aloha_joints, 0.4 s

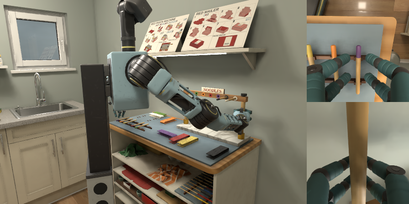R joints 49 5 -57 39 -6 24 -42, 703 47 1060, 69 72 0, -72 69 0, 5, tips 19 -11 131, 19 11 131, -19 10 131, -19 -11 131. L joints -46 33 71 82 54 -92 -123, 56 681 944, 0 -1 -100, -45 90 0, 23, tips 19 20 131, 19 -20 131, -19 -20 131, -19 19 131. Torso joints 841. Base. Camera -85 -911 1368, 25 95 -20, 96 -26 -2
[-0.807, 0.570, 1.232, 1.431, 0.939, -1.604, -2.148, 0.21, 0.019, 0.020, 0.131, 0.019, -0.020, 0.131, -0.019, -0.020, 0.131, -0.019, 0.019, 0.131, 0.861, 0.081, -0.989, 0.680, -0.112, 0.411, -0.740, 0.05, 0.019, -0.011, 0.131, 0.019, 0.011, 0.131, -0.019, 0.010, 0.131, -0.019, -0.011, 0.131, 0.841, 0.000, 0.000, 0.000]

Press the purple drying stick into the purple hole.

[-0.791, 0.565, 1.200, 1.397, 0.925, -1.563, -2.159, 0.21, 0.019, 0.020, 0.131, 0.019, -0.020, 0.131, -0.019, -0.020, 0.131, -0.019, 0.019, 0.131, 0.861, 0.080, -0.989, 0.680, -0.112, 0.411, -0.740, 0.05, 0.019, -0.010, 0.131, 0.019, 0.011, 0.131, -0.019, 0.010, 0.132, -0.019, -0.011, 0.131, 0.841, 0.000, 0.000, 0.000]
